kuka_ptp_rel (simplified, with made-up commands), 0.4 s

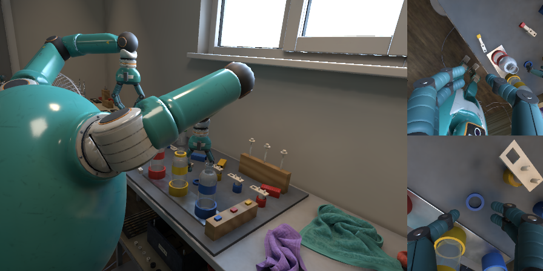R joints 119 43 -116 93 -65 59 -60, 487 -104 76, 1 -2 -100, 50 -86 2, 51, tips 0 -34 145, 12 34 147, -12 33 146. L joints 121 71 -76 116 -58 96 21, 355 161 305, 0 1 -100, 61 -79 -1, 34, tips 0 26 145, 12 -25 147, -12 -25 146. Torso joints 475. Base. Camera -256 -602 510, 80 52 -31, 57 -82 8

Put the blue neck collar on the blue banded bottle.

R: PTP_REL {A1 -0.55, A2 -0.19, A3 -0.15, A4 -0.20, A5 -0.37, A6 -0.42, A7 0.01}
R: GRIP(44.2)
R: SET_thumb({thumb_x 0.0, thumb_y 4.6, thumb_z 0.0})
R: SET_index({index_x 0.0, index_y -3.1, index_z 0.0})
R: SET_middle({middle_x 0.0, middle_y -3.1, middle_z 0.0})
L: PTP_REL {A1 -0.01, A2 0.03, A3 -0.01, A4 -0.04, A5 0.00, A6 0.02, A7 -0.06}
L: GRIP(33.8)
